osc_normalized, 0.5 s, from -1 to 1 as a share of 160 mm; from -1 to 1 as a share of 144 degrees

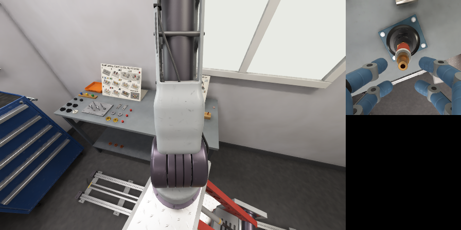R 388 -409 1029, 0 -1 -100, -97 22 0, 41, tips 18 -29 147, 18 29 146, -18 24 147, -18 -24 147. Base. Camera 160 117 1518, 28 -63 -72, -91 -41 0

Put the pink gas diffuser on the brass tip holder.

[-0.370, -0.452, 0.079, -0.002, 0.002, 0.152, 0.38, -0.002, 0.011, -0.001, 0.000, -0.019, -0.002, 0.000, 0.000, 0.000, 0.000, 0.000, 0.000, 0.000, 0.000, 0.000]
